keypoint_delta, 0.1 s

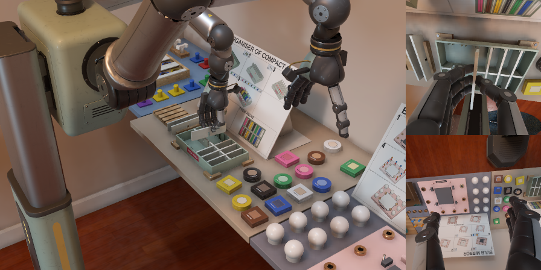R 226 595 980, 0 100 0, -53 0 85, 126, tips 0 -75 145, 23 74 147, 0 74 147, -23 74 147. L 0 926 1470, -14 99 2, 53 9 -84, 0, tips 0 11 144, 23 -6 146, 0 -6 146, -23 -6 146. Base. Camera 1020, -2 55 84, 100 3 0

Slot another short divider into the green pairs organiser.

R500500501i500500500m500500500r500500500 L500503499501499501501499501t500477488i500513494m500512494r500514493 B500500500
